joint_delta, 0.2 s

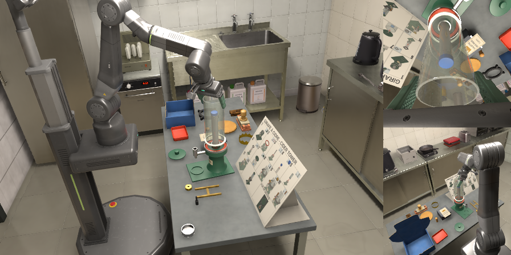R joints 22 27 81 26 66 -80, 533 -158 347, 28 32 -90, -75 66 1, 87. Torso joints 465. Base. Camera 345 -1319 952, 7 85 -52, 99 -13 -8

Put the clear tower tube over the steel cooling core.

R501510511503482490494 B500500500
